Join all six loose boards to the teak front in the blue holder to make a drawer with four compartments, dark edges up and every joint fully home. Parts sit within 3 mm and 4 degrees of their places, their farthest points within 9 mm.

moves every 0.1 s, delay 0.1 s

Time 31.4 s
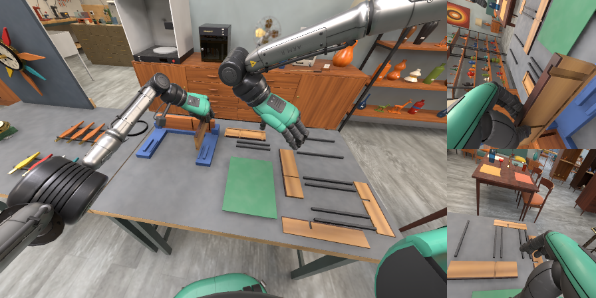C545 R542567336524594526584494446088t515494625i520595627m504599626r487600622l472599605e574494297 L483590383510584553401502515004t514464624i523445626m506445624r490457556l480463557e433560286 E490540

L500507499498501499500
L500503499
hold
hold
hold
L501499500500499501500
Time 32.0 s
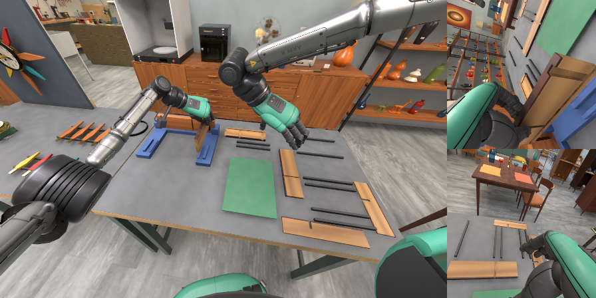C545 R542567336524594526584494446088t515494625i520595627m504599626r487600622l472599605e574494297 L483592383511585552401503516004t514464624i523445626m506445624r490457556l480463557e434560286 E490540

L501500501
L500502501
L500504500
L500505499
L500504499
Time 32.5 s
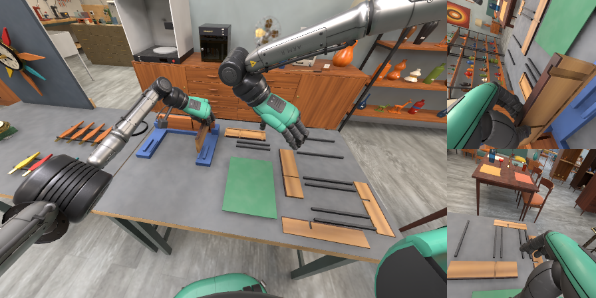C545 R542567336524594526584494446088t515494625i520595627m504599626r487600622l472599605e574494297 L483594383510585552401502515004t514464624i523445626m506445624r490457556l480463557e435561286 E490540

hold
hold
hold
L500503502497500500500
L500507503495500500500
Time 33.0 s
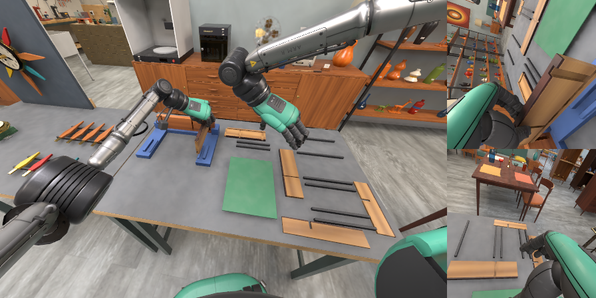C545 R542567336524594526584494446088t515494625i520595627m504599626r487600622l472599605e574494297 L483595383510585551401502515004t514464624i523445626m506445624r490457556l480463557e435561286 E490540

L501511502
L501514500499500501500
L499516499
L499517500
L500516500
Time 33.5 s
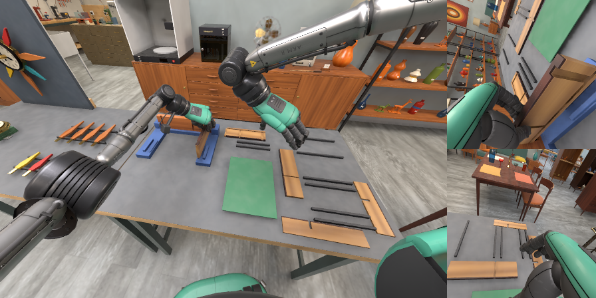C545 R542567336524594526584494446088t515494625i520595627m504599626r487600622l472599605e574494297 L483603384510587548401502515004t514464624i523445626m506445624r490457556l480463557e439559287 E490540

L500515500
L500512499502500500500
L500508498503500500500
hold
hold
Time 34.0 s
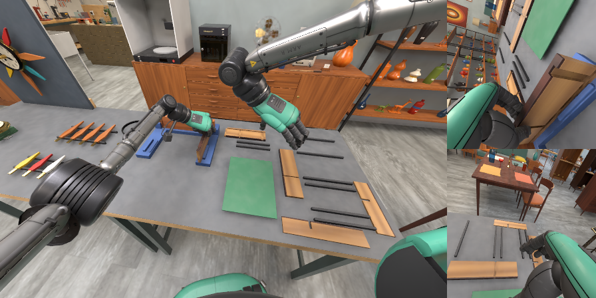C545 R542567336524594526584494446088t515494625i520595627m504599626r487600622l472599605e574494297 L483608384510586550401502516004t514464624i523445626m506445624r490457556l480463557e439563286 E490540

hold
L500501500t502475490i497515494m499513493l500501501
Lt501491497i499505498m500505498
Lt500501500i500499500m501500500l500499500
Lt501501500i501499500m501499500l500499499
Lt500501500i500498500m500498500
Lt500502500i500498500m500498500l501500500
Lt500505500i500492500m500494500r500501502
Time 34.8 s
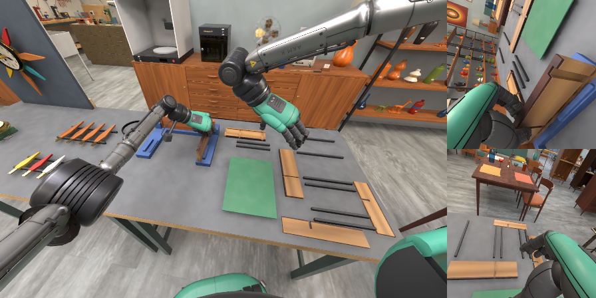C545 R542567336524594526584494446088t515494625i520595627m504599626r487600622l472599605e574494297 L483608384510586550401502516009t514467624i523443626m506443625r489457556l479463557e439563286 E490540

Lt501510500i500488499m500489500r500502503l500499501
Lt501507500i501491499m500491500r500502507
Lt501503500i501495500r500501505l500499501
Lr500500503l500499501
Lr500500502
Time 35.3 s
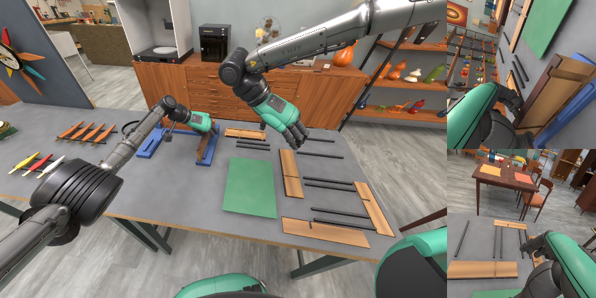C545 R542567336524594526584494446088t515494625i520595627m504599626r487600622l472599605e574494297 L483609384510586550401502516027t515475624i524432626m506432625r490459562l479462558e439563286 E490540

Lr500500502l500500501
hold
L500498500r500500502
L500491500
L500482499
L500476499r500501501
L500474500
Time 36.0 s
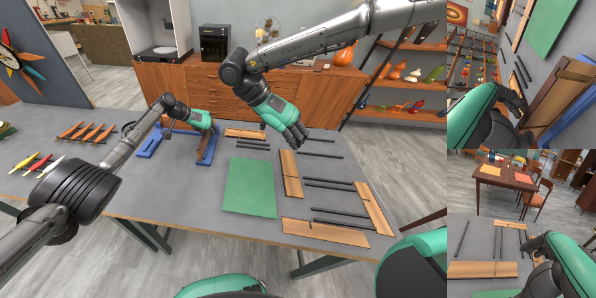C545 R542567336524594526584494446088t515494625i520595627m504599626r487600622l472599605e574494297 L483603383510586550401502516027t515475624i524432626m506432625r490459565l478462559e437562286 E490540

L500477500r500501501
L500483500500500499500
L500491500
hold
hold
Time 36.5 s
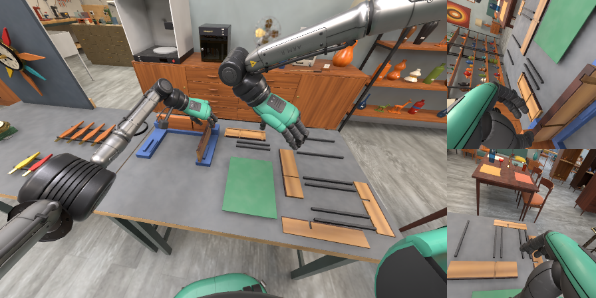C545 R542567336524594526584494446088t515494625i520595627m504599626r487600622l472599605e574494297 L483595384510586550401503515027t515475624i524432626m506432625r490460566l478462559e436560286 E490540

hold
R499503505499496500500 L497500498498497501500
R498506510498491499500 L493500496495493501500
R497509515498488499500 L489500495492490501500
R496511518497485499500 L488499494490488501500
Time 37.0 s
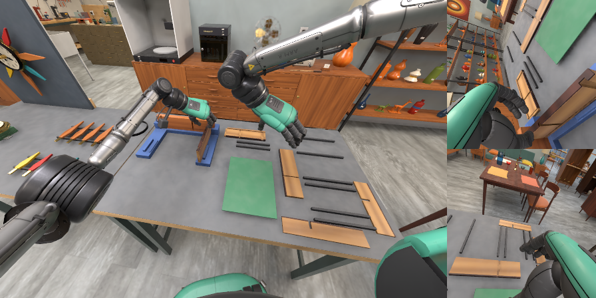C545 R541569339522594526588492454088t515494625i520595627m504599626r487600622l472599605e573495298 L481595383506588546400502508027t515475624i524432626m506432625r490460566l478462559e435560286 E490540

R496513520496483499500 L487499493489487501500
R496513521497482499500 L487499493489486501500
R496513521497482499500 L487499493489485501500e489498499
R496513521497482499500 L487499493490485502500
R496514521497482499500 L487498494491484501500
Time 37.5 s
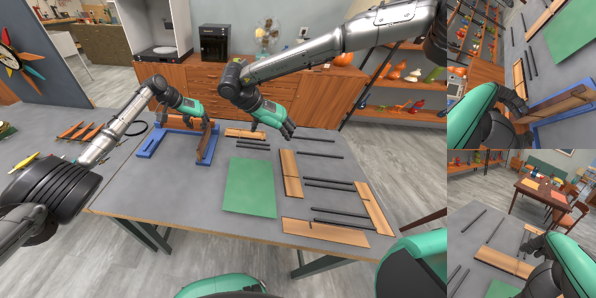C545 R539577352515596525598488488088t515494625i520595627m504599626r487600622l472599605e570499301 L473595378493596526402498479027t515475624i524432626m506432625r490460566l478462559e429560285 E490540

R496513521497482499500 L488497494491484501500
R496513522497482499500 L488498493491484501500
R496514522497482499500e504514506 L489498494492484501500
R495514521497482499500e508519507 L489498494493484501500
R496513521497483499500e509519506 L489498495493483501500
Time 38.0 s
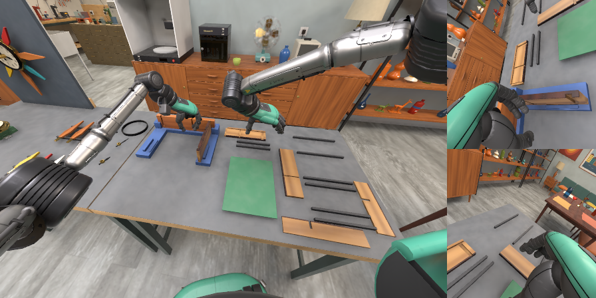C545 R536584362510597523597486519088t515494625i520595627m504599626r487600622l472599605e570503303 L467594374487599510412492454027t515475624i524432626m506432625r490460566l478462559e426560284 E490540

R496513521497483499500e510519505 L489497495494483501500
R496514522496482500500e508519505 L489497495494483500500
R496514522496482500500e508519504 L490497495495483500500
R496513522497482499500e508518503 L490498495495483500500
R496513522497482499500e506514502 L490497496496482500500
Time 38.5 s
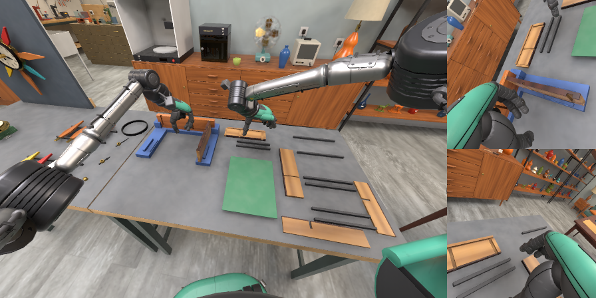C545 R533592375504598517583487554088t515494625i520595627m504599626r487600622l472599605e574515307 L460592370485599493433485427027t515475624i524432626m506432625r490460566l478462559e422560282 E490540

R496513521497482500500 L491497496496482500500
R496514521497483500500 L491498495496482500500
R496513522497483499500 L490497496497482500500
R495513522497482499500 L490496497498482500500
R495513522497482500500 L491496497499482500500
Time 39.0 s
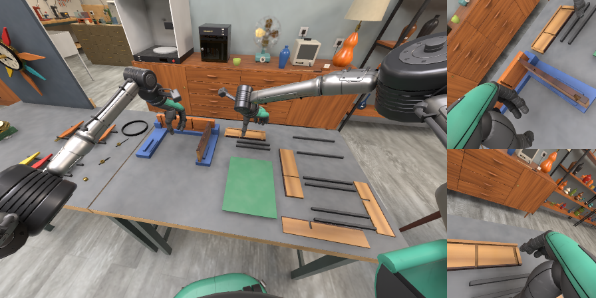C545 R531600387501599511561490579088t515494625i520595627m504599626r487600622l472599605e574521308 L455591368490598483461481410027t515475624i524432626m506432625r490460566l478462559e419561281 E490540

R496514522497482500500 L491497497499482500500
R496514521497483500500 L491497497499482499500
R495513521497483500500 L491496497500483499500
R494513521497483499500 L491496498501483499500
R495512520497484499500 L491497498501482499500
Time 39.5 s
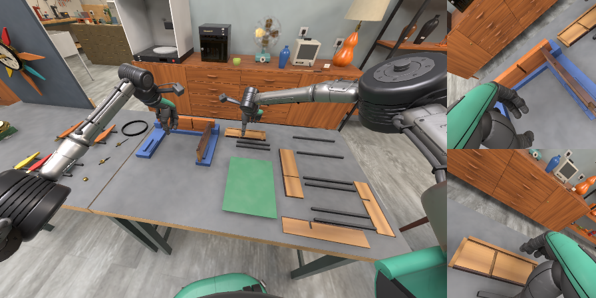C545 R528608398500600504532496595088t515494625i520595627m504599626r487600622l472599605e570528310 L451589367498598481493481402027t515475624i524432626m506432625r490460566l478462559e416563279 E490540

R496510517498486500500 L491497498501482499500
R497507513498490501500 L491496498502482499500
R498505509499493500500 L491495498503482499500
R499503505500496500500 L491495498503482498500
L491496498503483498500
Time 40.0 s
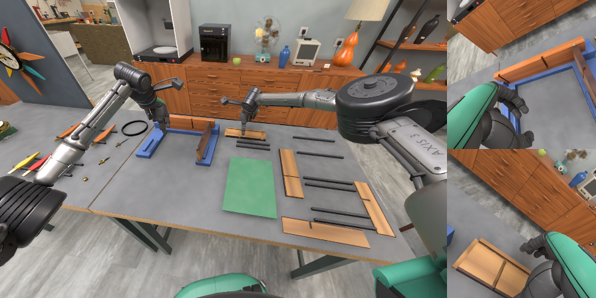C545 R527612404501600501514499599088t515494625i520595627m504599626r487600622l472599605e566534311 L446587366506599487526485405027t515475624i524432626m506432625r490460566l478462559e415565277 E490540

L491495499504483498500
L491495499505483498500
L491495498505483498500
L491495498505483498500
L491494499505483498500e496501497
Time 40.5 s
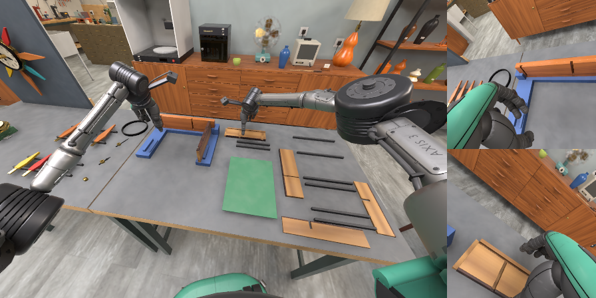C545 R527612404500600501514499599088t515494625i520595627m504599626r487600622l472599605e566534311 L441585366513599499555492417027t515475624i524432626m506432625r490460566l478462559e414567275 E490540

L491494499506483498500
L490494498507484497500
L490494498507484497500
L490493498508484497500
L491493498508484497500
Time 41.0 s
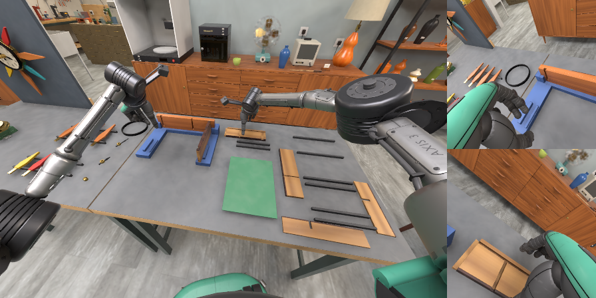C545 R527611404500600501514499599088t515494625i520595627m504599626r487600622l472599605e566534311 L436581366516597517578498437027t515475624i524432626m506432625r490460566l478462559e412569273 E490540

L491494498508484497500
L491492498509485497500
L491492497509485497500
L491492497509485497500
L491492497510486496500
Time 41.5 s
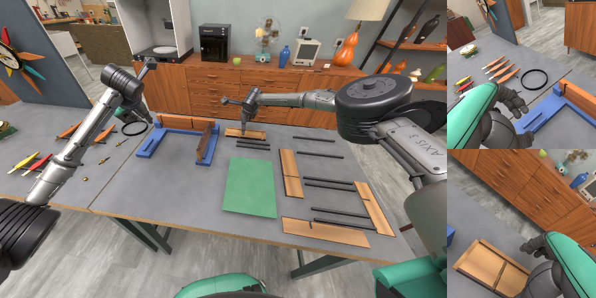C545 R527611404500600501514499599088t515494625i520595627m504599626r487600622l472599605e566534311 L431577365514592535591502459027t515475624i524432626m506432625r490460566l478462559e412572271 E490540

L491492496510486496500
L492492496509487497500
L493494497508489497500
L495495498507492498500e498501497
L496496498505494499500
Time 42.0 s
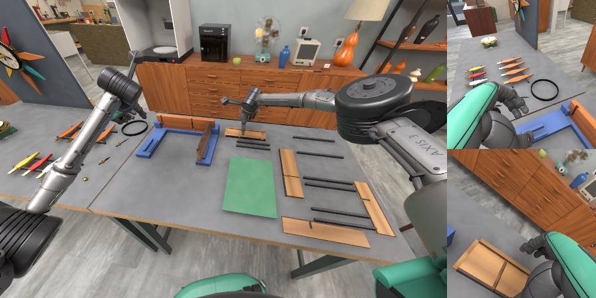C545 R527612404500600501514499599088t515494625i520595627m504599626r487600622l472599605e566534311 L427573364509583555599501483027t515475624i524432626m506432625r490460566l478462559e412575268 E490540

hold
hold
L500499500500500500500
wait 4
R499499500
hold
